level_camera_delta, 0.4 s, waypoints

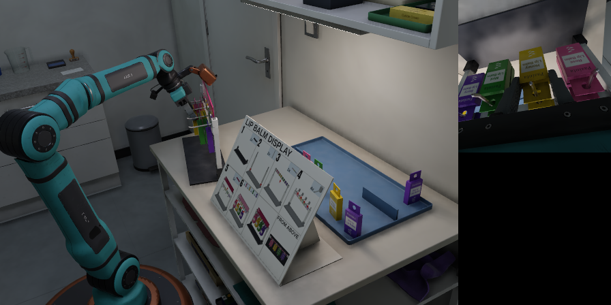R -185 637 1446, 41 91 7, -17 0 99, 45. Base. Camera 809, -4 49 87, 100 8 0

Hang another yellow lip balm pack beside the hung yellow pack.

R510501501500500499498 B500500500
